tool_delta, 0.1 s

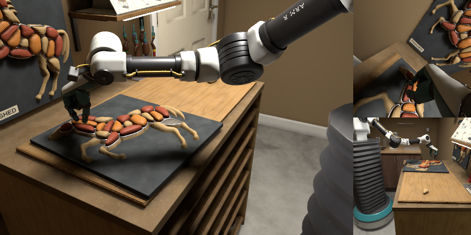R -273 386 720, 0 100 0, -92 0 39, 3, tips 15 34 125, 16 60 125, 7 43 74, -10 41 66, -22 39 60. Base. Camera 471, -1 47 88, 100 1 0

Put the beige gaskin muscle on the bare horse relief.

R498500500500500500501t500500500i500501500m500500500r500500500l500500500 B487489486
